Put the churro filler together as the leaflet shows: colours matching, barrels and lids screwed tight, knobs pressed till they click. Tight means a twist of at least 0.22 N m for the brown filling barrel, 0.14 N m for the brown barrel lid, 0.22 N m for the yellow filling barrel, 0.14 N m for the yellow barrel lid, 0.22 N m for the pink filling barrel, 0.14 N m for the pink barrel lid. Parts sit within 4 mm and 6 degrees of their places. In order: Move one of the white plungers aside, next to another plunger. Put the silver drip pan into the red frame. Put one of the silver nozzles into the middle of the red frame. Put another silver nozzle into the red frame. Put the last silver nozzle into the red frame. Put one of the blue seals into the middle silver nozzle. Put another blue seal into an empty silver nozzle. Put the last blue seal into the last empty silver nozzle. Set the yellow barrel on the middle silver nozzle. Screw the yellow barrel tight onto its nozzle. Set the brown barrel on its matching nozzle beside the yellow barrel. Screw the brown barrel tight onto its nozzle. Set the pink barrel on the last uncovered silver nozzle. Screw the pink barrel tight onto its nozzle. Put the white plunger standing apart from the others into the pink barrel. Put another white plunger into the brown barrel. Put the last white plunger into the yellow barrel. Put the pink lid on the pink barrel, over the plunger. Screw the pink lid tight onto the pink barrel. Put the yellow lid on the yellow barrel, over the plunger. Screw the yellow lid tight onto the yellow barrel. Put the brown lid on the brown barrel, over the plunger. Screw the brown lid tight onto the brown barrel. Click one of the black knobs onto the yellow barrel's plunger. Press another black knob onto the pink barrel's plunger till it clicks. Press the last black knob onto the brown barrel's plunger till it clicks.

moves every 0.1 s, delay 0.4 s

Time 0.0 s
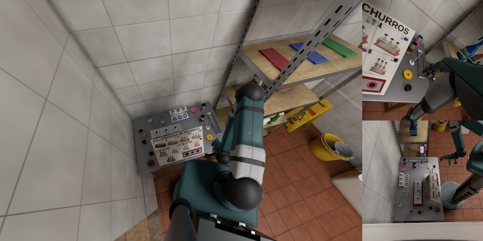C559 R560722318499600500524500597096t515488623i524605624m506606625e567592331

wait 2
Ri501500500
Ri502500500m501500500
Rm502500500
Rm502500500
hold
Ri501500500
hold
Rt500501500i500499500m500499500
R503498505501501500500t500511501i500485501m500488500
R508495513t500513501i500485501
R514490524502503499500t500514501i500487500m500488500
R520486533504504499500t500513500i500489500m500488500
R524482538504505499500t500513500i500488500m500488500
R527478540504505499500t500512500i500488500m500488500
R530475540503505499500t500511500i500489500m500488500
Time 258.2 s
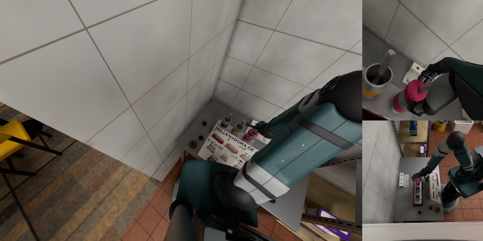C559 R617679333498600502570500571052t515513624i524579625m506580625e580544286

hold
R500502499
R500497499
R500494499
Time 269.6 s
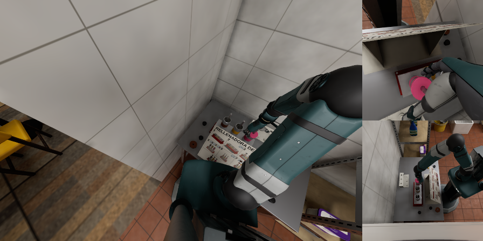C559 R618673327557580482423560522093t515494625i524600625m507602625e578545290

R503501502500559500500m498492501
R504501500500559500500
R504501498500559500500m499491501
R503501497500558500500m500490501
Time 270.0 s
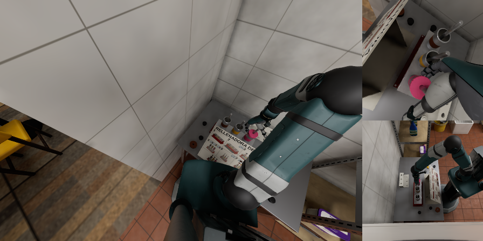C559 R616673328532580449457560567093t515494625i524600625m507603625e580547292

R501501495500558500500m500490501
R500501495500558501500i499497501m500490501
R499501494499559501500m500489501
R497501494499559501500i499496502
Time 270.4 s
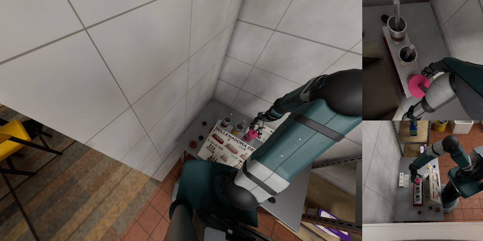C559 R615673329479580444529560575094t515494625i524602625m506603625e583548290

R496501494499558501500i499495502
R494501495499558501500m500490501
R492502496499558501500i499493501
R491502497499558501500
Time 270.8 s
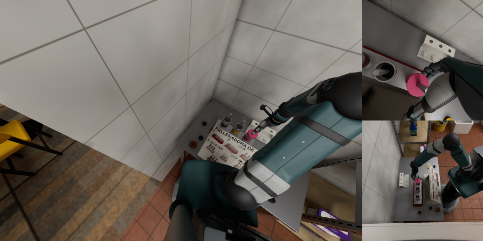C559 R615673330445580478574560530093t515494625i524603625m506601625e584546287

R491501500499558501500i500492501m501492500
R491501503500558500500i500492501
R491501505500558500500i500491501m501495499
R493501507500558500500m501496500
